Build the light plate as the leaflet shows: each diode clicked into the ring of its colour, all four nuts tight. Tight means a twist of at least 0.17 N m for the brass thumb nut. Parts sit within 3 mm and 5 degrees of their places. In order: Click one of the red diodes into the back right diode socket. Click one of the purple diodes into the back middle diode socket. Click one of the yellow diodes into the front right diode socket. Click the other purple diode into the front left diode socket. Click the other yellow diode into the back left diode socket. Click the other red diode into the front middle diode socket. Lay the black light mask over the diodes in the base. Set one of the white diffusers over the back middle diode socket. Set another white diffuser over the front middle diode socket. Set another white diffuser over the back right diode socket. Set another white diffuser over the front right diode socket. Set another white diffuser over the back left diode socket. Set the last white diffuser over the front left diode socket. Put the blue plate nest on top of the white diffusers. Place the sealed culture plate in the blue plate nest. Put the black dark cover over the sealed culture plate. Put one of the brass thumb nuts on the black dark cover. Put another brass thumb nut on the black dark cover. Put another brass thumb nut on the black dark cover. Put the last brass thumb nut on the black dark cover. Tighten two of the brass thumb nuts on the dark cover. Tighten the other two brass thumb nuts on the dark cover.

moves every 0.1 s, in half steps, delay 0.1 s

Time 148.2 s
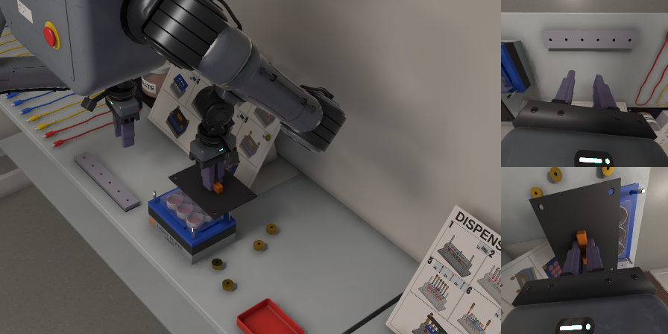C540 R493810608500600499423499436013e539721554 L438812648500600500451500587036e369732595

R481502490
R465506481
R456508475
R458508474500500502500
R467508480
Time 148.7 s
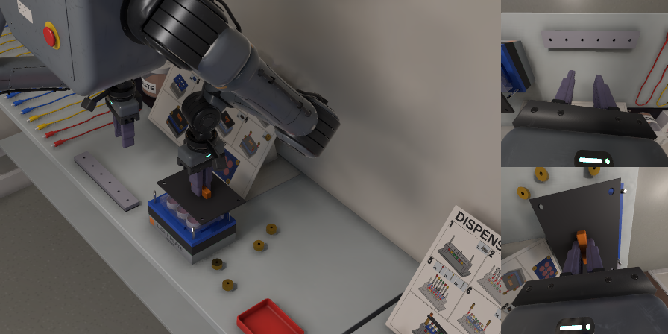C540 R485811603500600500423499436013e537724553 L438812648500600500451500587036e369732595

R479510486
R489512494
R498516498
R500516500
R500514500
